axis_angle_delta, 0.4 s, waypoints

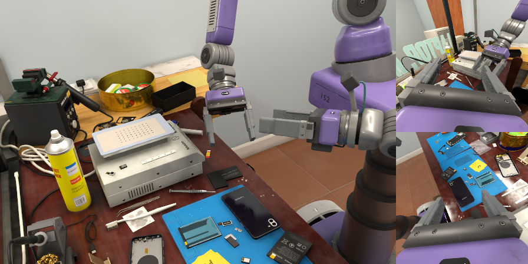R 422 -136 153, 26 74 -62, 94 -34 -1, 88. L 408 0 269, 63 -78 -7, -75 -57 -34, 94. Camera 781 474 640, -34 -76 -55, -89 44 -7

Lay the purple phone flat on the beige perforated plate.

right position: 1.9 7.9 -10.1; rotation: -0.54 0.06 0.84 23.2
left position: 0.0 0.0 0.0; rotation: -0.49 -0.21 -0.85 0.1
